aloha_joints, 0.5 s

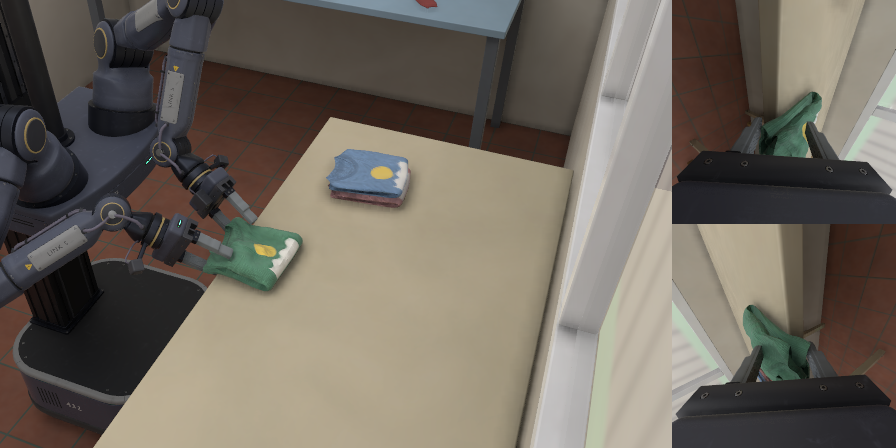R joints 80 104 79 133 -155 59 -40, 488 -188 14, 83 25 -51, -53 3 -85, 61. L joints -30 64 8 116 -145 60 66, 488 -78 16, 83 -22 -52, 52 -3 85, 62. Torso joints 489. Base. Camera 1043 -1069 996, -25 71 -65, 94 35 2
[-0.529, 1.118, 0.131, 2.025, -2.533, 1.039, 1.149, 0.57, 1.391, 1.820, 1.384, 2.314, -2.709, 1.029, -0.701, 0.55, 0.489, 0.000, 0.000, 0.000]

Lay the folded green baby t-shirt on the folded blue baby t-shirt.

[-0.542, 1.097, 0.140, 2.046, -2.509, 1.042, 1.143, 0.38, 1.396, 1.819, 1.401, 2.340, -2.693, 1.054, -0.703, 0.37, 0.488, 0.000, 0.000, 0.000]
